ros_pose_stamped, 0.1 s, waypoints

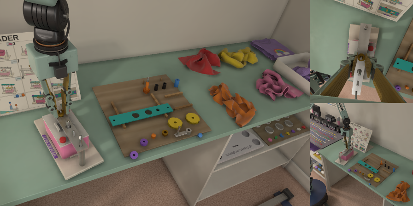R 572 156 146, 0 0 -100, 87 -50 0, 25. Base. Camera 78 -310 780, 72 20 -66, 39 -91 14
pose: {position: {x: 0.5720, y: 0.1561, z: 0.1458}, orientation: {x: -0.865, y: -0.502, z: 0.002, w: 0.001}}
gripper: {position: 0.0249}
base: {forward: 0.0000, left: 0.0000, turn_left: 0.000}

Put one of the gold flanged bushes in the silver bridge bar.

pose: {position: {x: 0.5716, y: 0.1560, z: 0.1363}, orientation: {x: -0.865, y: -0.502, z: 0.000, w: 0.000}}
gripper: {position: 0.0000}
base: {forward: 0.0000, left: 0.0001, turn_left: 0.000}
